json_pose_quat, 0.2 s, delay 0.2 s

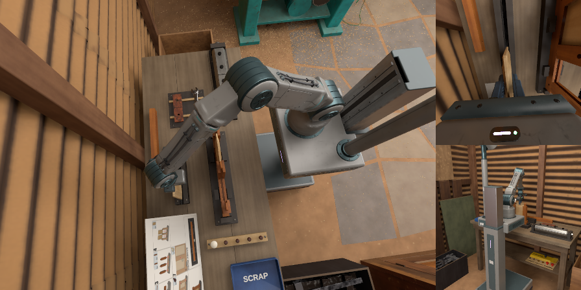R 610 182 204, 0 -1 -100, -100 1 0, 16. Base. Camera 457 318 1072, -4 -29 -96, -99 13 0
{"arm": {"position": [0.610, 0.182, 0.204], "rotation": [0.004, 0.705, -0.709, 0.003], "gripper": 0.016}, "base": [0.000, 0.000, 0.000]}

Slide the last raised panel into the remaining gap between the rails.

{"arm": {"position": [0.593, 0.186, 0.309], "rotation": [0.004, 0.706, -0.709, 0.003], "gripper": 0.001}}
